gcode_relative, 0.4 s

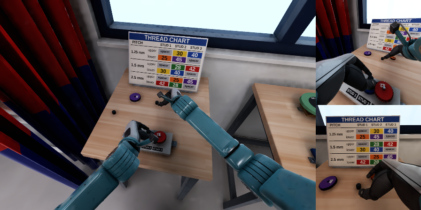R 631 -61 799, 36 55 -76, 83 -55 0, 25, tips 15 19 124, 15 74 125, 7 44 74. L 452 11 821, 34 -56 -75, -85 -52 0, 6, tips 15 -32 124, 15 -61 126, 7 -44 66. Base. Head -4 50. Camera 155 -5 1331, 64 -4 -77, -7 -100 0

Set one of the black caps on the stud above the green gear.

T1 G91 G1 X0.0 Y0.0 Z0.0 A0.0 B0.0 C0.0 S24.4
T2 G91 G1 X0.2 Y-0.1 Z-8.3 A0.0 B0.0 C0.0 S0.0
